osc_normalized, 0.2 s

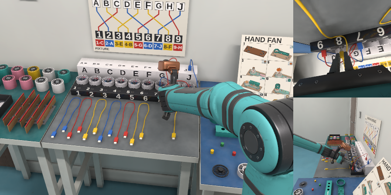R 755 -229 864, 70 -53 -48, 60 80 -1, 13. Base. Camera -111 387 1607, 70 -39 -59, -49 -87 0

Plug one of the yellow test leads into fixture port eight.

[-0.001, -0.002, -0.034, 0.000, 0.000, 0.000, 1.00, 0.000, 0.000, 0.000]
